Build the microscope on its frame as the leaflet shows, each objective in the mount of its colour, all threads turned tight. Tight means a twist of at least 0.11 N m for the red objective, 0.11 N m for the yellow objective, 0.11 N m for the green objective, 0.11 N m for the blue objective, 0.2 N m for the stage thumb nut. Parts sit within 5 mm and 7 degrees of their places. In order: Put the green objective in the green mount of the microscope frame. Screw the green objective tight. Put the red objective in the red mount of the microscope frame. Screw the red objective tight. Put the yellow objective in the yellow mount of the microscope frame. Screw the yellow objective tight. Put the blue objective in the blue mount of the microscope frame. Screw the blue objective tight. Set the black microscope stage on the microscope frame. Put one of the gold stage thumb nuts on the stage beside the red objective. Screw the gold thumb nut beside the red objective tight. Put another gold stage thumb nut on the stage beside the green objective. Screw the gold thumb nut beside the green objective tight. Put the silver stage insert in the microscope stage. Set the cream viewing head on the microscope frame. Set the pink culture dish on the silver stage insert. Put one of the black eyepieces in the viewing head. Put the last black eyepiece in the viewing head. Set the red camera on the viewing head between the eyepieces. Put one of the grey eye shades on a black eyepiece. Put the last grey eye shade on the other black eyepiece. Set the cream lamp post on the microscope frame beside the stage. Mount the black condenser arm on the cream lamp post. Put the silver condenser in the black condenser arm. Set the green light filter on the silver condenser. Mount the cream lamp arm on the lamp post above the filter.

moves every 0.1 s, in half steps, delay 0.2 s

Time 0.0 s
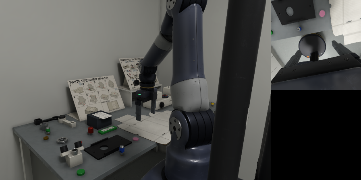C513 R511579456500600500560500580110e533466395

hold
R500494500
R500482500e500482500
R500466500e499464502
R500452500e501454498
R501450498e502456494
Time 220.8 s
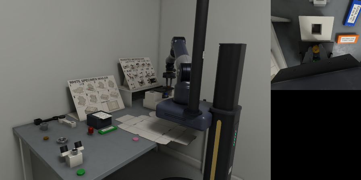C513 R574589674500600500581500441023e574492598

R500498497500610500500
R500498497500610500500
R500498497500612500500
R500498497501614499500
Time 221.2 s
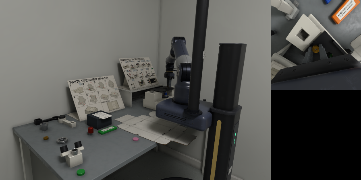C513 R574589674500600500512500401023e574492598

R500498497501614499500
R500498497500612500500
R500498497500592500500
R500498497500564500500
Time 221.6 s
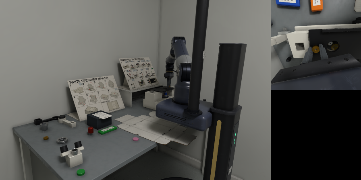C513 R574589673500600500436500423025e574492598

R499498499501542501500
R500498497501526501500
hold
hold
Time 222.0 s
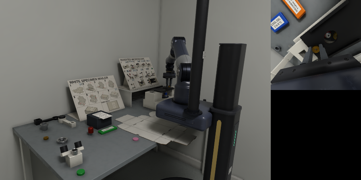C513 R574589673499600500410499456025e574492597

hold
R500498497499502499510
R500498497499502499508
hold
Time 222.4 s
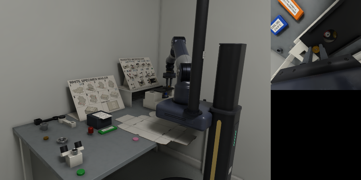C513 R574589673500600500409500459028e574492598

R500498500
hold
hold
hold
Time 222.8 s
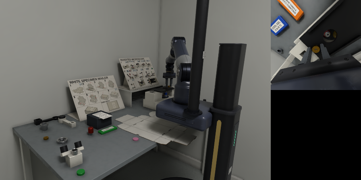C513 R574589674500600499409500459033e574492598

R497480494501498501500
R491460490501494501503
R470454473501484499500
R445464452499476499500
R426470440500470500500
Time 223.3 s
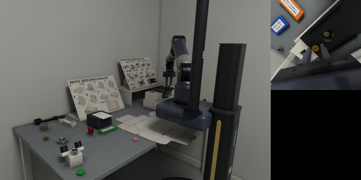C513 R572583672500600500410500456036e573487594

R421480434500468500504
R418486431500468500500
R415490431500468500503
R418496431499468501500
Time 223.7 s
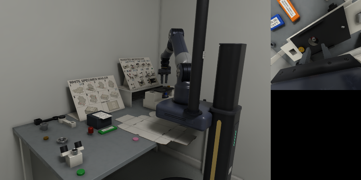C513 R556578659500600500422500437040e564475585

R417498430499466501500
R418500431500468500500
R415504431500468500500
R417508433499468501500
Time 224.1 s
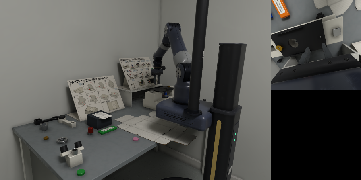C513 R538577644500600500440500420043e556468577

R419508433499468501500
R419510433500466500500
R418516431500466500500
R417522433499468501500
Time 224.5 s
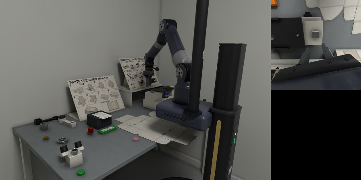C513 R520579630500600500461500408043e547466570

R419526433499468501500
R422532436499466501500
R426538440500468500500
R433550445500470500500
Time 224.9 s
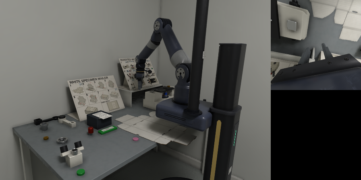C513 R502585615501600500485500401043e537467566

R445560452499470501500
R467556470500480503500
R486542488500492503500
R496522496
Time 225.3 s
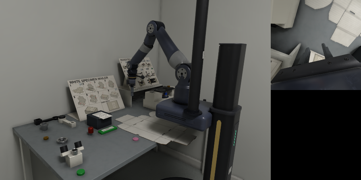C513 R489596604501600500508500400043e526473565

R500506500500500500500
hold
hold
hold
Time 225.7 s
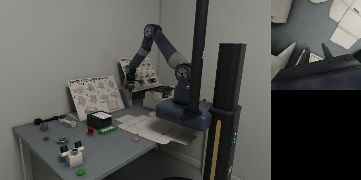C513 R488601603500600500510500400043e525475566

hold
R503498500
hold
R503498500
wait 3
B500504500
B500514500
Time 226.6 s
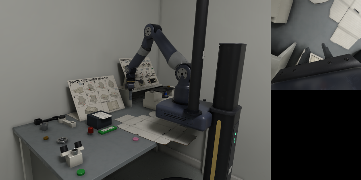C513 R488600603500600500510500400043e525475566

B500528500
B501541500
B501551500
B501557500
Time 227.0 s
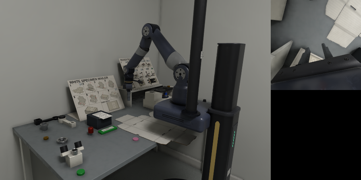C513 R481600596500600500510500400043e518475559

B501559500
B501556500
B501551500
B500541500
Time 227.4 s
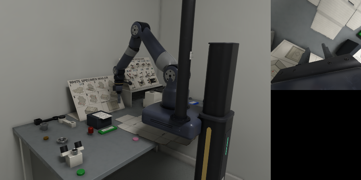C513 R463600577500600500510500400043e500475540

B500529500
B500514500
hold
hold
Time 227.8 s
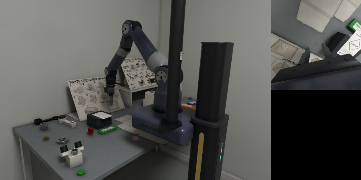C513 R454600567501600500510500400043e492475531

hold
hold
hold
hold
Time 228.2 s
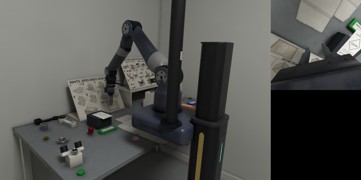C513 R455600568500600500510500400043e492475531

R488484484500492500500
R472472466500482500500
R451472444500474500500
R438482429500470500500
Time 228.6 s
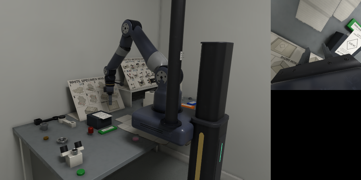C513 R451597564500600500516500401043e491473528

R428490422500468500500
R428496422500468500500
R431500422499468501500
R431500422499466501500
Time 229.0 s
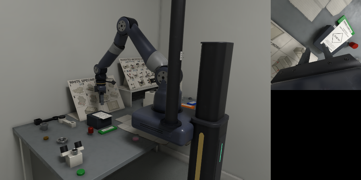C513 R437595548501600500538500408043e484473518

R430502423499466501500
R430506423500468500500
R430508421500468500500
R430510421499468501500
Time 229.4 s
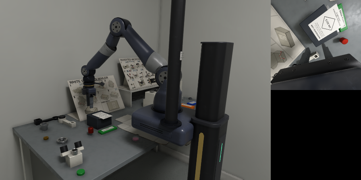C513 R421596531501600500560500420043e475476509

R431510422499468501500
R431512425500468503500
R430514423500468503500
R431516425499468501500
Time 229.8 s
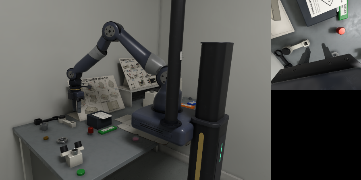C513 R405599514500600500578500438043e467483499

R431518422500466500500
R434520425500468500500
R434524425499468501500
R434530428499468501500
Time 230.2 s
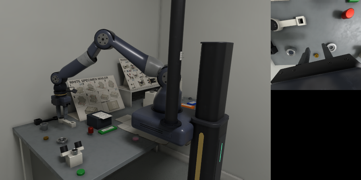C513 R390603497501600500591500459043e458494490

R446534441499474501500
R461536454499480501500
R478526474
R493514490501498501500
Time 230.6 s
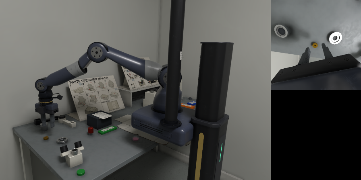C513 R378611483501600500598499478043e452510483

R500504500
hold
R501498501
hold
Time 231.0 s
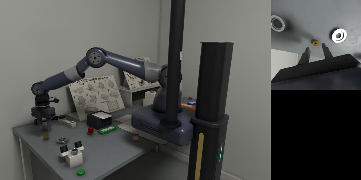C513 R377613482500600500598500479043e451513482

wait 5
R503518500
R503538500
R503544500
R501538501
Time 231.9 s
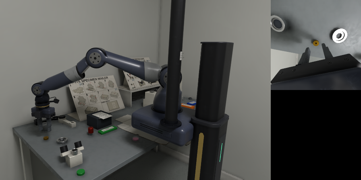C513 R377616482500600500598500479043e450516482

R503532500
R503524500
R503512500
hold
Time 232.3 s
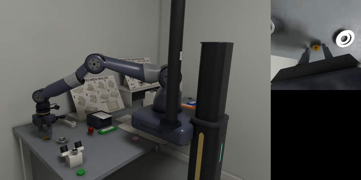C513 R377624482500600500598500479043e449522482

R503498500
R503498500500500500495
hold
R501498499500500500495
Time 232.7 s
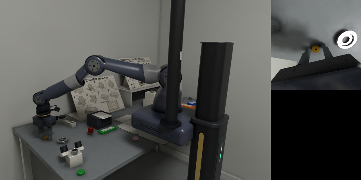C513 R377625482500600500598500479038e449522482

hold
R503498500500500500495
hold
R501498501499500501495
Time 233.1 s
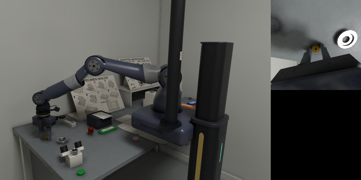C513 R377625482500600500598500479028e449522482

hold
R503498500500500500495
hold
hold
